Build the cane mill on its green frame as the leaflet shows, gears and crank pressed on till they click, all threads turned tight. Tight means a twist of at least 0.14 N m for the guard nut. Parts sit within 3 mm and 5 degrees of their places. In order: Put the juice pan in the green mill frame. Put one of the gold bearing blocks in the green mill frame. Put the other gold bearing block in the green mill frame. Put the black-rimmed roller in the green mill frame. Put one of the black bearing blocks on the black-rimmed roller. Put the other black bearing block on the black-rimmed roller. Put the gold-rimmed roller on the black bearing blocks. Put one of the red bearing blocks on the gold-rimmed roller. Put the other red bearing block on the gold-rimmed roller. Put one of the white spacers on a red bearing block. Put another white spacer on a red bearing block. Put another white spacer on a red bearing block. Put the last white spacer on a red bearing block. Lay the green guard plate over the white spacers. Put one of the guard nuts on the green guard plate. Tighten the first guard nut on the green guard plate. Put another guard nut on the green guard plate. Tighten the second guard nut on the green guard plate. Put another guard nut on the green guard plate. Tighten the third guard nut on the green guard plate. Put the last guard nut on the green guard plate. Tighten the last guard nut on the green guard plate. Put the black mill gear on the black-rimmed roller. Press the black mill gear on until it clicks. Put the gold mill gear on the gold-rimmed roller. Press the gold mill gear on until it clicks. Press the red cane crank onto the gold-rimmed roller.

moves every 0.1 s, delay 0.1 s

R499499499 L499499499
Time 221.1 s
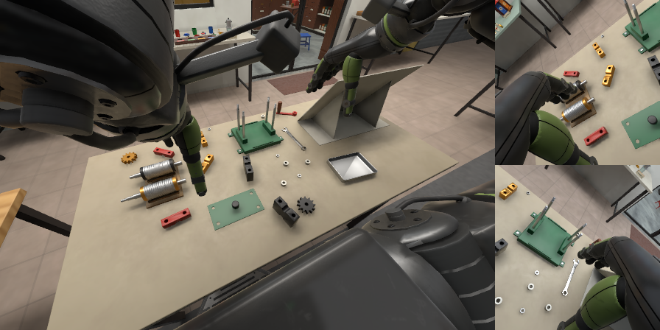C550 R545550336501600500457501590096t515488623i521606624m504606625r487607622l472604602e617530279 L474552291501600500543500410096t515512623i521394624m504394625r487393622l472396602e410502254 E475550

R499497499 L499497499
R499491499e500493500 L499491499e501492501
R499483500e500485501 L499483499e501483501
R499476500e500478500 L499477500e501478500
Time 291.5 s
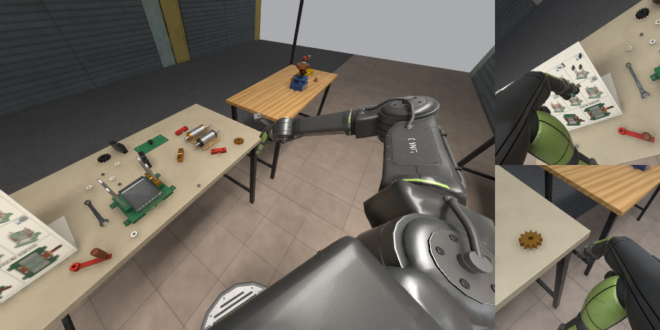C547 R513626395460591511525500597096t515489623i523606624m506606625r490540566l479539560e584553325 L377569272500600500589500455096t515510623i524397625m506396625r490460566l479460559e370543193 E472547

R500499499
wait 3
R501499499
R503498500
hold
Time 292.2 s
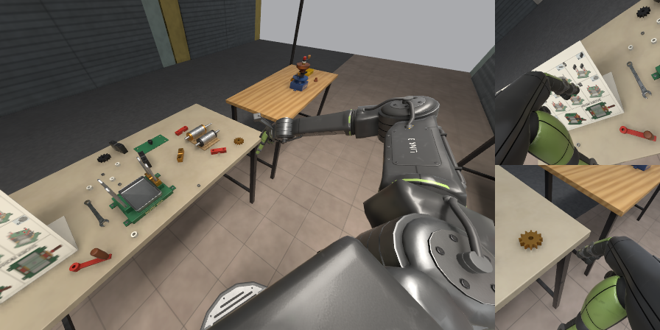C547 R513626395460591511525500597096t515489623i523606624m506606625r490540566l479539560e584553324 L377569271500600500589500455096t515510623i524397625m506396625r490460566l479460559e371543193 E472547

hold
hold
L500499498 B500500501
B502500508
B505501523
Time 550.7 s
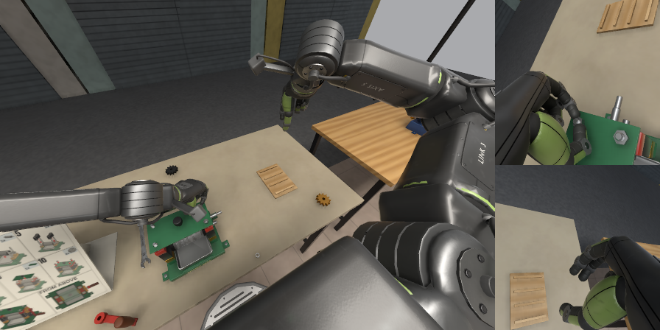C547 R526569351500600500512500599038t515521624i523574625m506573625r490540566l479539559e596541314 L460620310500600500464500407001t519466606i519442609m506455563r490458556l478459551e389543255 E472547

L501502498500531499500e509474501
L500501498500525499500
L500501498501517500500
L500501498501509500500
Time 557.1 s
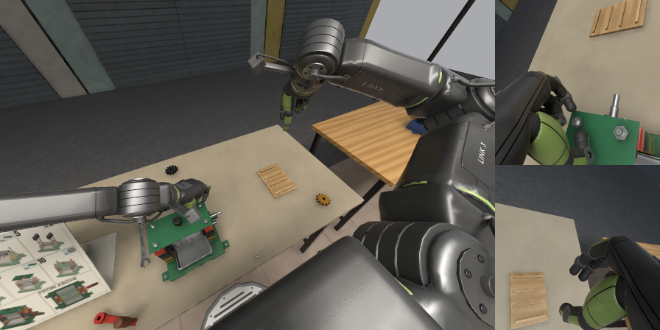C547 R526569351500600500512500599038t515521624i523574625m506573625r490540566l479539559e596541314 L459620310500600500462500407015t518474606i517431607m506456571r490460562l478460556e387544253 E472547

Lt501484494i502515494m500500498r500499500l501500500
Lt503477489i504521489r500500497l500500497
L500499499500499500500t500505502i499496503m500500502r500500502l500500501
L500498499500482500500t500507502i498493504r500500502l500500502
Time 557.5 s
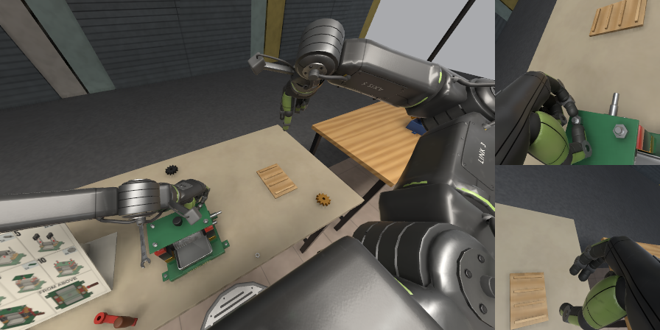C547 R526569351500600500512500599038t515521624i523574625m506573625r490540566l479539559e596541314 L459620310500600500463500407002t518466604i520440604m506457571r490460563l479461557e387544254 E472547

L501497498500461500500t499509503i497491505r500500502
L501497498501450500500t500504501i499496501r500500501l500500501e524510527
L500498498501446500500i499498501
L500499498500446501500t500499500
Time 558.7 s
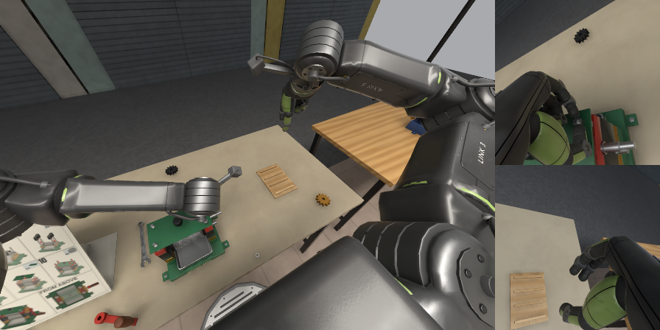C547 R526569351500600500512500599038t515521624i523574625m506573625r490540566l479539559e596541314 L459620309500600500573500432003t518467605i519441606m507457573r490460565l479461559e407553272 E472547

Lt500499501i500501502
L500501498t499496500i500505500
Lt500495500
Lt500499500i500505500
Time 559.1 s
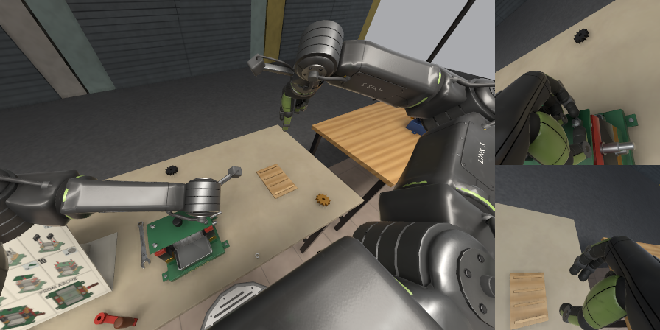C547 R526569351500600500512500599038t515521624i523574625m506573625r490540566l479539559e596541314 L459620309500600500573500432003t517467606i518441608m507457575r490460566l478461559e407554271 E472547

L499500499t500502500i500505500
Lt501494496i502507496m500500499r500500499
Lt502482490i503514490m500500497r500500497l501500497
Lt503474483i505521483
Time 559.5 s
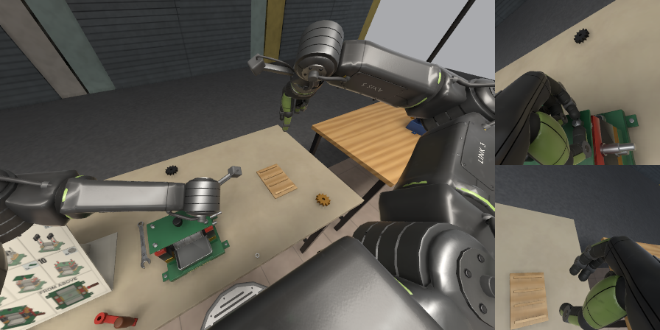C547 R526569351500600500512500599038t515521624i523574625m506573625r490540566l479539559e596541314 L459620309500600500573500432002t518467606i519443607m507456574r490460565l479461559e407554271 E472547

Lm500500497r500500497
Lt503473482i505523482m500500497r500500497l501500498
Li505524482m500500497l500500498
Lm500500497r500500497l500500498
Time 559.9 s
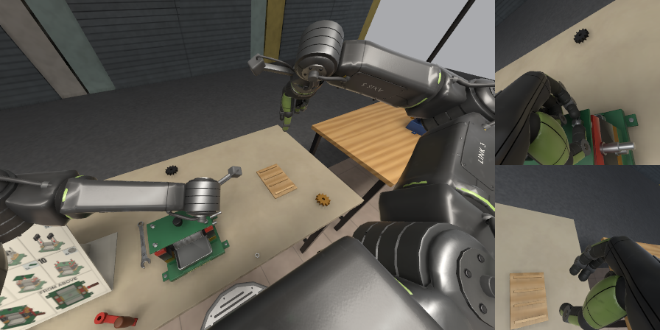C547 R526569351500600500512500599038t515521624i523574625m506573625r490540566l479539559e596541314 L459620309500600500573500432001t517466606i519442608m507456570r490460561l479461556e407554272 E472547

Li506524481m500500497l500500498
Lm500500497r500499497l500499498
L499501499500508500500
L499501499500517500500m500500497l500499498
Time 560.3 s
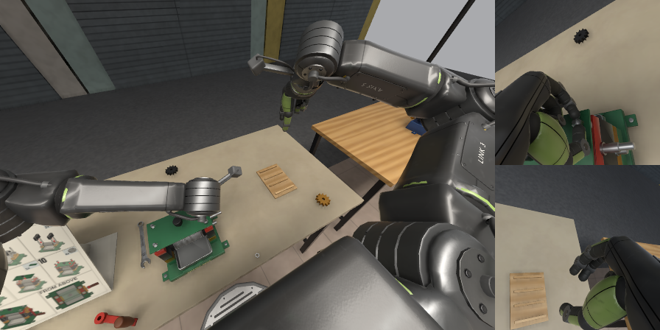C547 R526569351500600500512500599038t515521624i523574625m506573625r490540566l479539559e596541314 L459620310500600500572500431001t517466607i518442608m507456566r490460558l479460553e407553272 E472547

L499501499500524500500r499499498
L499501499500528500500
L500501499500529500500m500499499r500499499l500499499
L500501499500528500500
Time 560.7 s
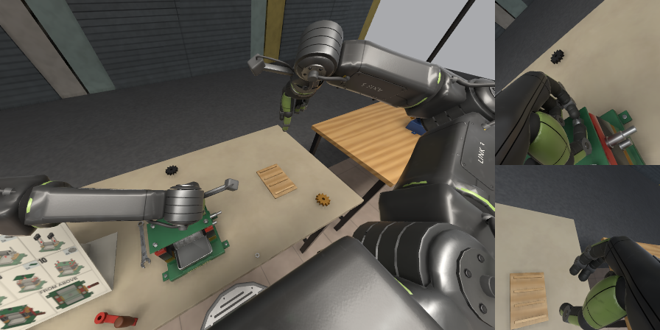C547 R526569351500600500512500599038t515521624i523574625m506573625r490540566l479539559e596541314 L459620310500600500543500410001t519466607i518442608m507456564r490459556l478459551e400551267 E472547

L500501499500524500500i506524480r500498499
L500501499500518500500
L500501499500511500500
Lt501477485i505521484
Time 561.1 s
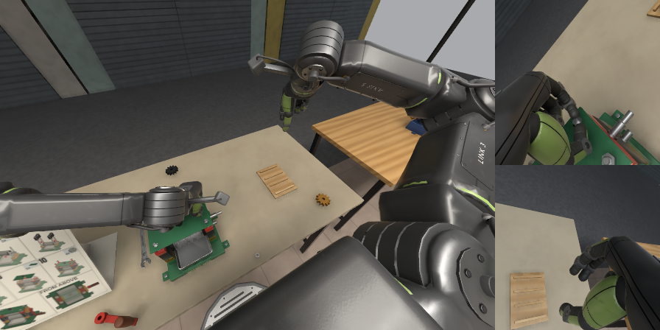C547 R526569351500600500512500599038t515521624i523574625m506573625r490540566l479539559e596541314 L459620310500600500514500401002t519466607i518442608m507455563r490457556l478458551e394548261 E472547

L500501499500502500500t500490495i502510495
Lt500501500i500499500
Lt500503500i500497500
Lt500505502i499495500
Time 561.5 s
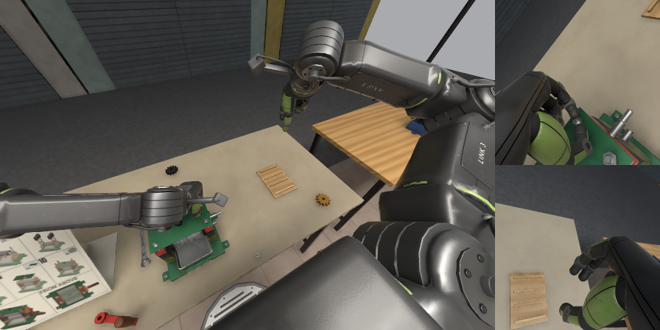C547 R526569351500600500512500599038t515521624i523574625m506573625r490540566l479539559e596541314 L459620310500600500512500401003t520467607i518442608m507455563r490457556l478458551e393548261 E472547

Lt499508500i499490500m500501504r500500503l500501503
Lt498508500i499490500m500502507r500502506
Lt498507500i499492500m500502507r500501504l501502506
L499500498t498503500m500500506r500502505
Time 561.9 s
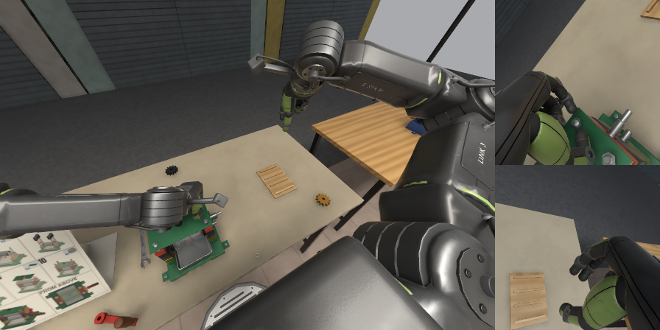C547 R526569351500600500512500599038t515521624i523574625m506573625r490540566l479539559e596541314 L459620310500600500511500401014t518475606i518433607m507457568r490458560l478459554e393548260 E472547

Lt499498499i500501500m500499505r500502505l501501505
Lt501486495i502512495m500499501r500501502l500500501
Lt502477490i504521489m500500497r500499498l500499498
Lt503476489i505521488r500500497l501500497
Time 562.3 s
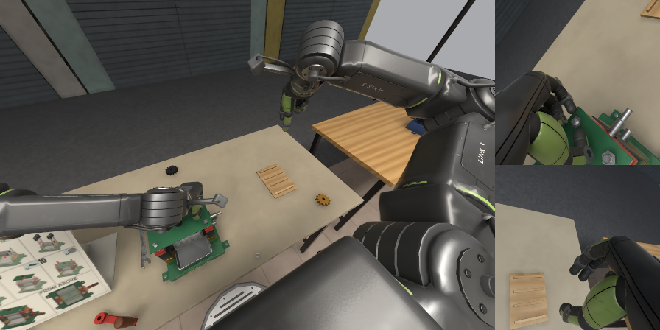C547 R526569351500600500512500599038t515521624i523574625m506573625r490540566l479539559e596541314 L459621310500600500511500401005t518468604i518439604m507457573r490460564l479461558e393548260 E472547

Lt502483493i502513494m500500497r500500497l501499498
L499498499501491500500t502487495i502510496m500500497r500500497l501499498
L500498499501482500500t500492496i500507497m500500497l500500498
L501499499500485500500t499497498i496503499m500500497r500499497l500500498
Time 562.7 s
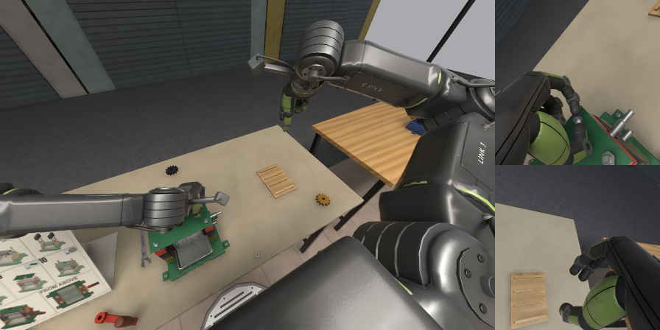C547 R526569351500600500512500599038t515521624i523574625m506573625r490540566l479539559e596541314 L459620310500600500520500402001t518465605i522440605m507457568r490459560l479460555e394549261 E472547

Lt500502499i498499500m500500497l500500498
L499500499500499500500t501503500i499497501m500500497r500499497l500499498
L499501499t501502500i499498501m500499498
Lt501489497i501510497m500499500r499499500l500499500
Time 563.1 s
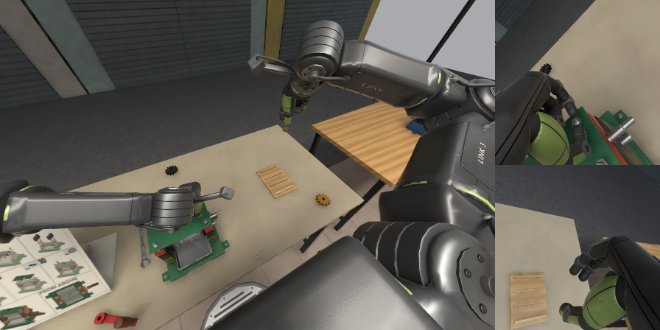C547 R526569351500600500512500599038t515521624i523574625m506573625r490540566l479539559e596541314 L459620310500600500530500405004t518468604i518439606m507457564r490458557l479459552e396550263 E472547

Lt503479491i504518491l500500501
Lt503476486i504520487
Li505521486m500499499r500499499l500500499
Lt503475483i505522484
hold
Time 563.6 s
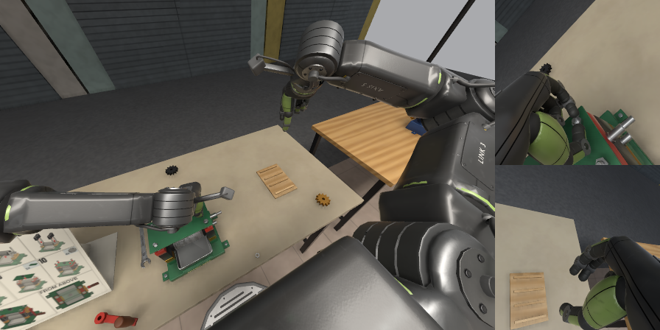C547 R526569351500600500512500599038t515521624i523574625m506573625r490540566l479539559e596541314 L459620310500600500530500405001t518465606i519441607m507455564r490457557l478459552e397550264 E472547

Lm500500499
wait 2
L500501499500507500500
L500501500500517500500
L500501500500525500500
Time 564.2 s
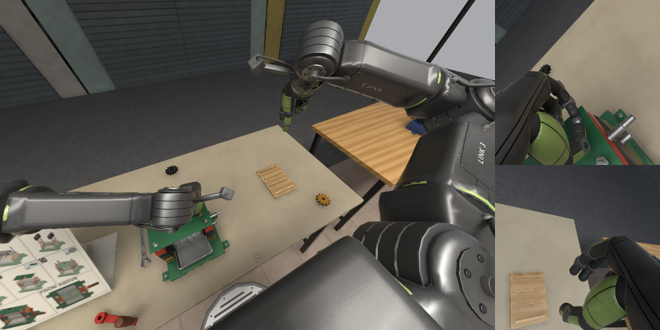C547 R526569351500600500512500599038t515521624i523574625m506573625r490540566l479539559e596541314 L459620310500600500526500403001t518464606i519441607m507455563r490457556l478459551e396549263 E472547

L500501500500528500500
L501501500500529500500
L502501500500530500500
L502501499501525500500
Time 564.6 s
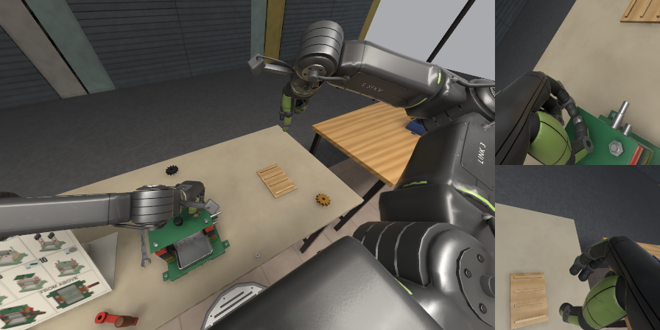C547 R526569352500600500512500599038t515521624i523574625m506573625r490540566l479539559e597542314 L459620310500600500488500401002t521465606i518440608m507455563r490457556l478459551e390547257 E472547

L501502499501518499500i506524482
L501502499500511499500
Lt499479486i505521485
Lt498491495i502509495
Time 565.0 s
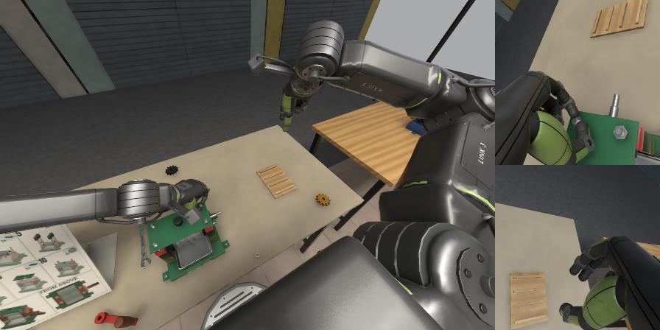C547 R526569351500600500512500599038t515521624i523574625m506573625r490540566l479539559e596542314 L460620310500600500462500408001t523464606i518441608m507455563r490457556l478459551e387544253 E472547

L499501498500501500500t499502500i500499500
Lt499504500i500496500
Lt499507502i499494500
L499500499t497509502i498492501m500501504r500502503l500501501
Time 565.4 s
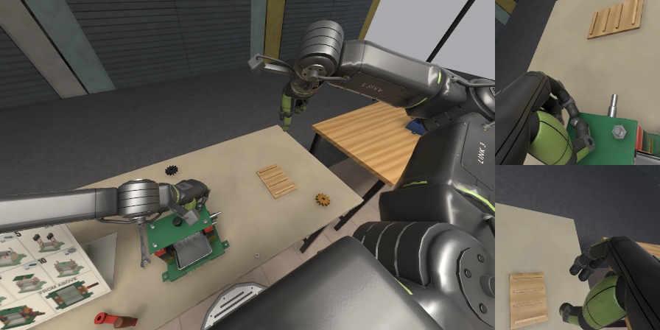C547 R526569351500600500512500599038t515521624i523574625m506573625r490540566l479539559e596541314 L460620310500600500460500408002t523465606i518440607m507455563r490457556l478459551e387544253 E472547

Lt495508502i498493501m500501506r500503504l501503503
Lt494506501i499495501m500500506r500502507l501502505
Lt494504500m499500506
Lm499501506r500500505l500500505
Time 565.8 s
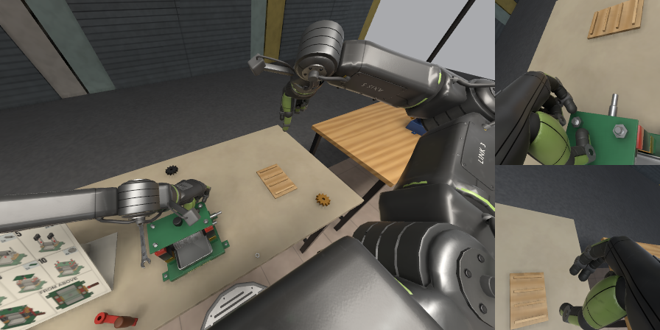C547 R526569351500600500512500599038t515521624i523574625m506573625r490540566l479539559e596541314 L460620310500600500460500408013t519473607i517433607m507456568r490460561l478461555e387544253 E472547

Lt500495498i501505498m500501503r500500502l500500503
Lt503486496i502511496m500500499r500500499l501499500
Lt504479491i504518491m500500497r500500497l501499497
L500499499500499500500t500503502i499497502m500500502r500500502l500500501
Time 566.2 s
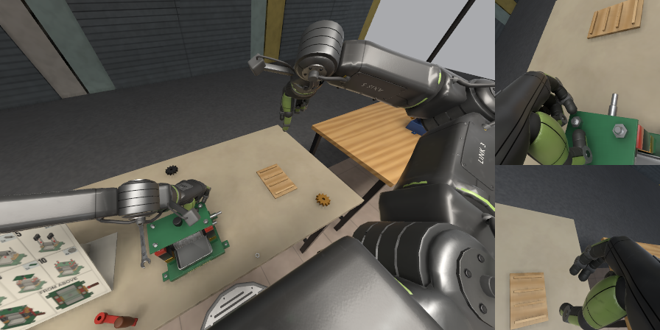C547 R526569351500600500512500599038t515521624i523574625m506573625r490540566l479539559e596541314 L460621310500600500460500408007t517469605i518437606m506457573r490460565l478461558e387545253 E472547

L500498499500487500500t500507502i498493503r500500502l500500502
L500497499500471500500t499508502i496492503e510507512
L500497498500462500500t500504501i498496502r500500501
L500498499500461501500t500498500i500501501
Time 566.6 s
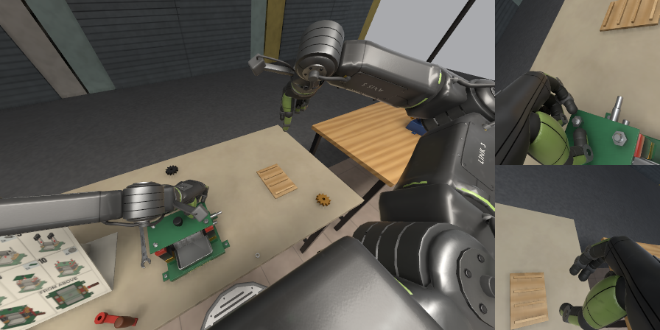C547 R526569351500600500512500599038t515521624i523574625m506573625r490540566l479539559e597541314 L460620310500600500480500402011t517472606i518434607m506457574r490460565l479461559e389546255 E472547

L500499499500473501500t501495498i501505498m500500499r500500499
Lt501486494i503514493m500500497r500500497l500500498
Lt502478489i504521487m500500497
Lt502480490i503517490m500500497r500500497l501500497
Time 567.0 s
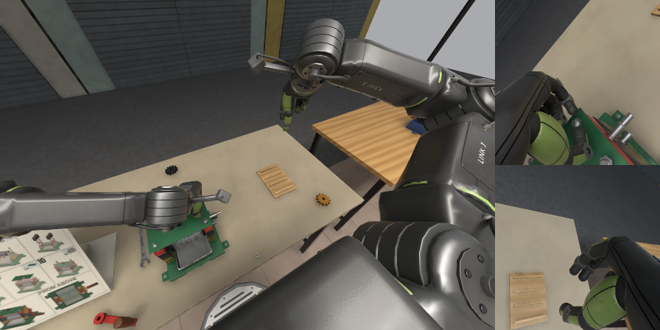C547 R526569351500600500512500599038t515521624i523574625m506573625r490540566l479539559e596541314 L459620310500600500519500402005t518468605i519439606m506457573r490460565l479460559e394548262 E472547

L499500499t499503502i498494504m500500502r500500502l500500502
L499501500i498498502r500500503
L499502500500500500500t500493496i500508497m500500501r500500501l500500501
Lt502486493i503515492m500500497r500500497l501500497
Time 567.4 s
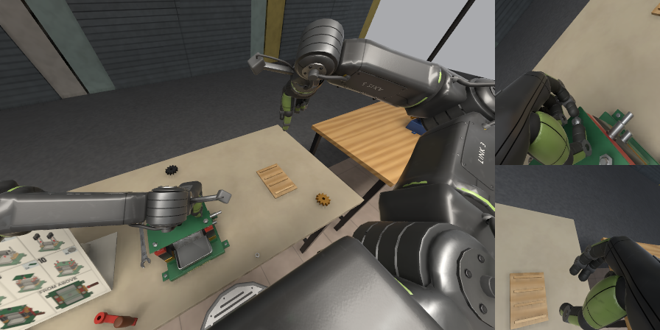C547 R526569351500600500512500599038t515521624i523574625m506573625r490540566l479539559e596541314 L459620310500600500519500402004t518467606i518439607m506457573r490460565l478461559e395548262 E472547

Lr500500497l501500497
Lt502483491i503515492m500500497r500500497l501500498
Lt502482491m500500497r500499497l500500498
Lt502482490i503516491m500500497
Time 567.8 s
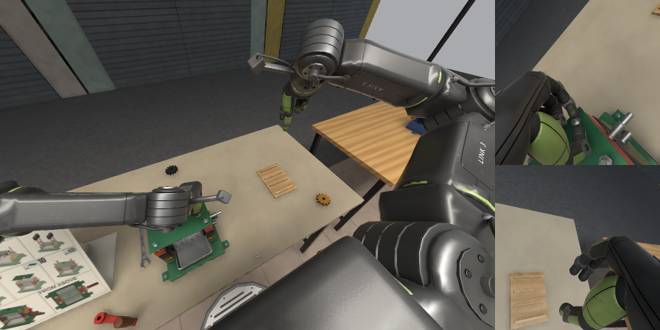C547 R526569351500600500512500599038t515521624i523574625m506573625r490540566l479539559e596541314 L459620310500600500519500402002t518466606i519442606m506457570r490460562l479461556e395549262 E472547

Lt502481489i503517490m500500497r500499498l500499498
L499501499500508500500
L500501499500518500500t502480487i503518488m500499498r500499498l500499498
L500501499500526500500
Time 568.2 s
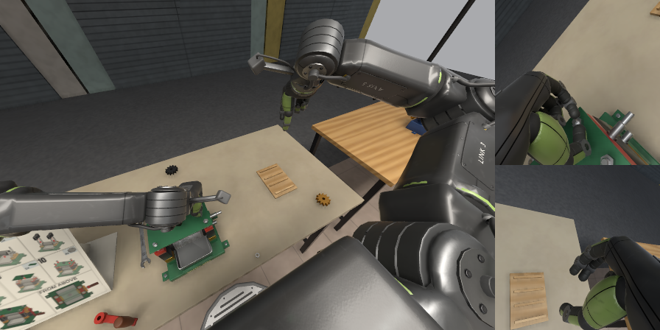C547 R526569351500600500512500599038t515521624i523574625m506573625r490540566l479539559e596541314 L459620310500600500515500401001t518466606i519443607m506457566r490459559l479460554e394548261 E472547

L500501499500531500500
L501501499500528500500t500478486i504519486r499499499
L501501498500520499500
L500501498500511499500t498477485i504521485m500500499
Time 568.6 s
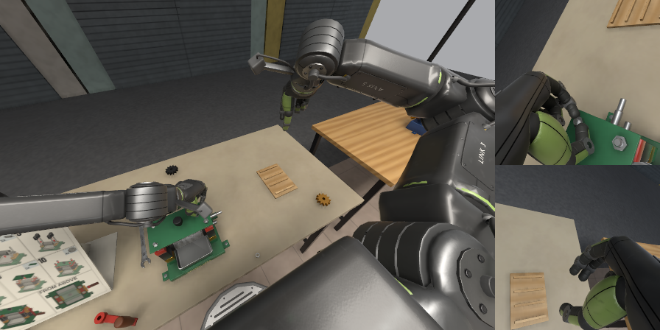C547 R526569351500600500512500599038t515521624i523574625m506573625r490540566l479539559e596541314 L459620311500600500476500403002t522467607i519442608m506456565r490458558l478459552e389545255 E472547

L500501498500505500500t498480488i504518487
Lt498491495i502508495
Lt500501500i500499500m500500501
Lt499504500i499497500
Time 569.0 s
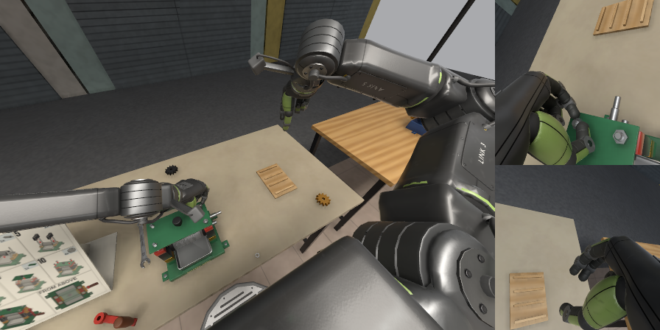C547 R526569351500600500512500599038t515521624i523574625m506573625r490540566l479539559e596541314 L460620310500600500466500406001t523465607i519442608m506456564r490458557l478459552e387545254 E472547

Lt500506500i499495500
Lt498509502i499491500m500501503r500500502l500501502
Lt496508502i499492501m500500506l501502503
Lt494506500i499493500m500500506r500502506l501501505
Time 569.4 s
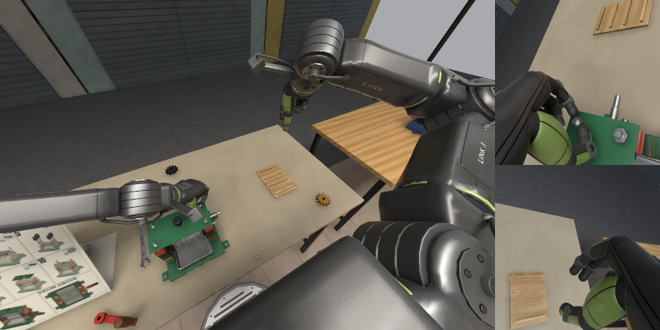C547 R526569351500600500512500599038t515521624i523574625m506573625r490540566l479539559e596541314 L460620310500600500466500406009t522471606i518437607m506456566r490458558l478459553e388545254 E472547

Lt494504500i499498501m500500505
Lt497498499i500502500m500500504r500501505l500500504
Lt501488496i502511496m500501500r500500501l500500501
Lt503478492i504519491m500500497r500499498l500500498
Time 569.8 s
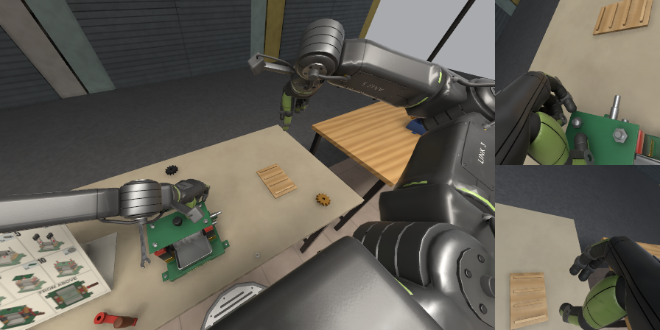C547 R526569351500600500512500599038t515521624i523574625m506573625r490540566l479539559e596541314 L460620310500600500466500406016t516476606i517432607m506456573r490460564l479461558e387545254 E472547

Lt503476489i504520488r500500497l501499497
Lt500507503i498491504m500500502r500500502l500500502
L499490497501499500500t499509503i496490504r500501503l500500502
L495479495500497500500t500510503i497489504m500500503e498483493
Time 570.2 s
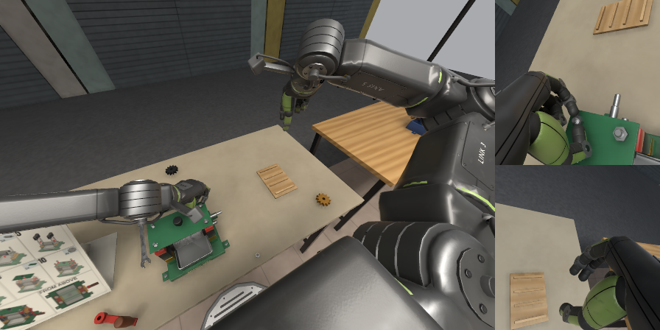C547 R526569351500600500512500599038t515521624i523574625m506573625r490540566l479539559e596541314 L460620310500600500466500406003t517466605i519440605m506457571r490459563l479460557e388545254 E472547

L488466490500492500500t500504501i499497501r500500501l501500501e494474485
L480457483500487500500t500499499i500502499r500500501e489471475
L471457477500481500500t500498499e486473467
L462462473500477501500e485477461
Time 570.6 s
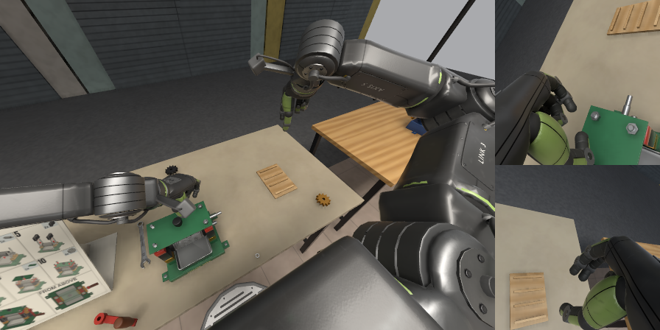C547 R526569351500600500512500599038t515521624i523574625m506573625r490540566l479539559e596541313 L455607306500600500477500403015t517475607i517431608m506457574r490460566l479461559e384535246 E472547

L453474473500472501500e484486459
L447486475500469500500e484495459
L442494477499467500500e485502460
L439498477499466500500e487506460
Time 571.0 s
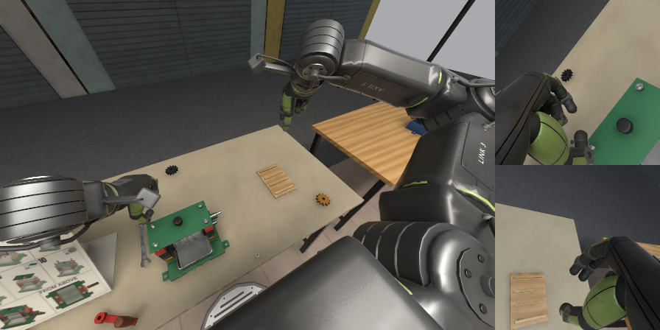C547 R526569351500600500512500599038t515521624i523574625m506573625r490540566l479539559e596541314 L436595295500600501518501402013t517473606i517433608m506457574r490460566l479461560e377529229 E472547

L438499476499465501500e489508462
L439499475500465501500e491510463
L440500472500465501500e493510463
L443500469499466501500
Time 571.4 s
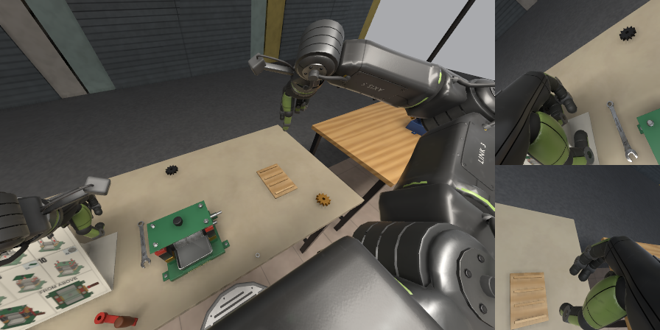C547 R526569351500600500512500599038t515521624i523574625m506573625r490540566l479539559e597541314 L410595285501600501564500423013t517473606i517433608m506457574r490460566l479461560e372533211 E472547

L449499462499467501500
L456499454500468501500
L461500447500468501500
L464500445499469501500
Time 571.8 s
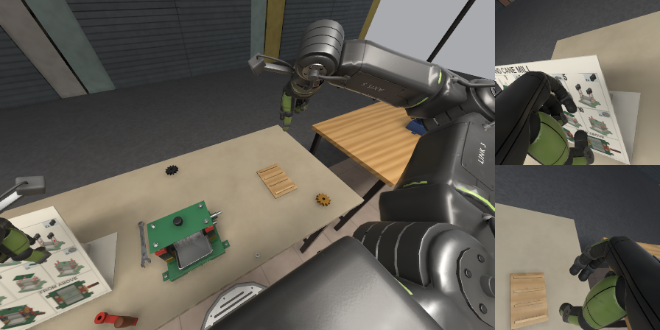C547 R526569351500600500512500599038t515521624i523574625m506573625r490540566l479539559e597541314 L388595268501600501593500463013t517473606i517433608m506457574r490460566l479461560e371540193 E472547

L465499444499469501500
L465499446499470500500
L473500458499477500500
L484500474499486501500
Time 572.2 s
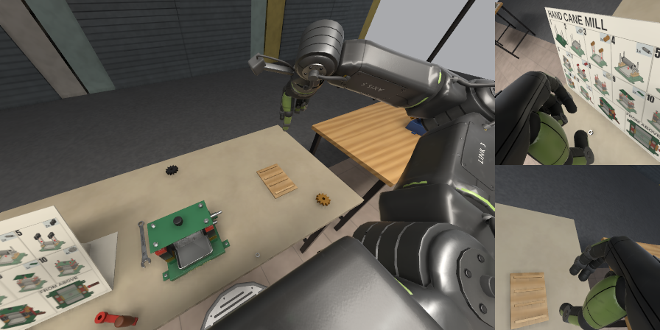C547 R526569352500600500512500599038t515521624i523574625m506573625r490540566l479539559e597541314 L373595244501600501600499508013t517473606i517433608m506457574r490460566l479461560e375552174 E472547

L490500483499491501500
L492500487500492500500
L492500487500492500500
Re500500499 L491500486500493500500e505499491
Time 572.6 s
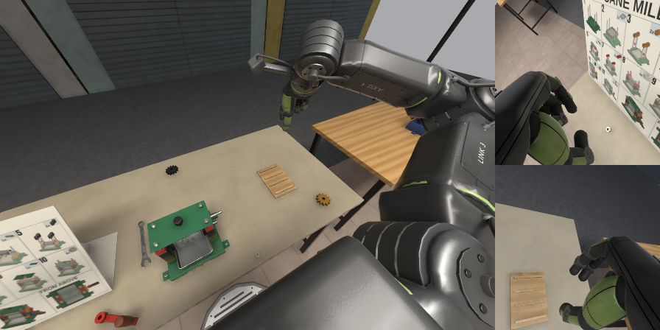C547 R526569352500600500512500599038t515521624i523574625m506573625r490540566l479539559e596541314 L367595235501600501597499525013t517473606i517433608m506457574r490460566l479461560e378557167 E472547

L491500485500493500500e505497490
L490504482499491500500e506498488
L487515478500488501500e508500485
L486530477500487500500
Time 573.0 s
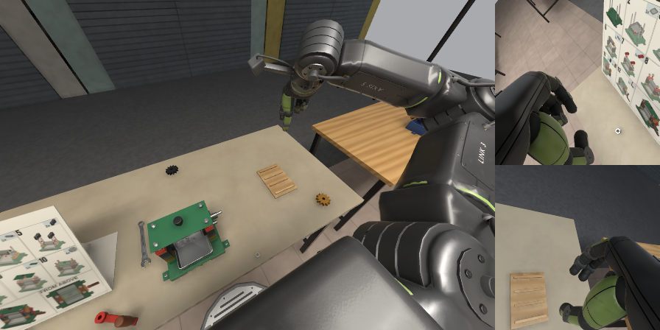C547 R526569352500600500512500599038t515521624i523574625m506573625r490540566l479539559e597541314 L363596229501600500593499537013t517473606i517433608m506457574r490460566l479461560e380557163 E472547

L491547485500492500500
L497558494500497500500
L501563499
L502563501
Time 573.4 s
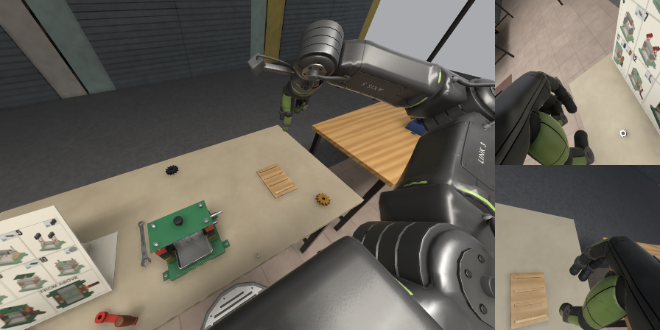C547 R526569352500600500512500599038t515521624i523574625m506573625r490540566l479539559e596541315 L359615222500600500588500548013t517473606i517433608m506457574r490460566l479461560e382557159 E472547

L502561501
L501554500
L501539499501500500500
L502524499
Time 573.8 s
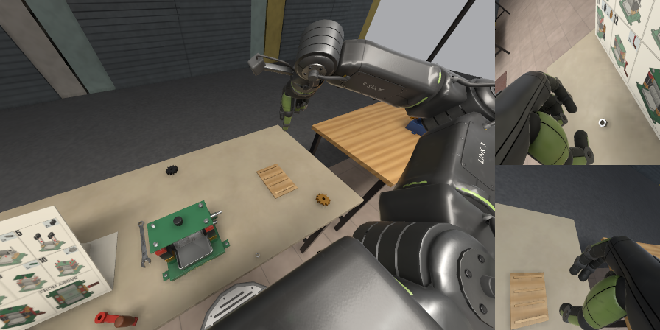C547 R526569352500600500512500599038t515521624i523574625m506573625r490540566l479539559e597541314 L359642222500600499588501548013t517473606i517433608m506457574r490460566l479461560e377558168 E472547

L501510499
hold
hold
hold
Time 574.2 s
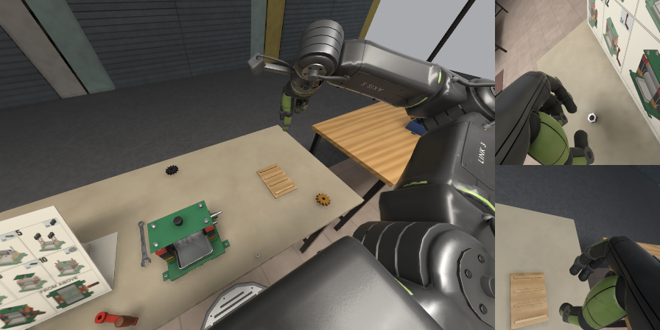C547 R526569352500600500512500599038t515521624i523574625m506573625r490540566l479539559e597541314 L359649222500600500588500548013t517473606i517433608m506457574r490460566l479461560e376559171 E472547

L501499500
L500502499500502500500
L496510499500509500500
L492517498500515500500
L492521498500515500500
